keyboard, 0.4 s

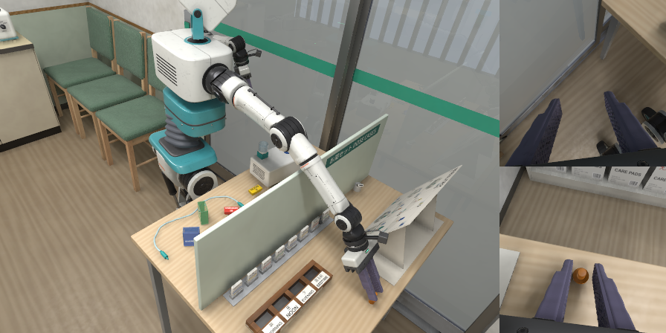R 428 920 581, 43 82 -38, -67 0 -74, 28. L 47 759 1541, 30 95 4, 13 0 -99, 59. Base. Camera 972, 3 62 79, 100 -5 0

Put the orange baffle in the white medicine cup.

R> r2 x19
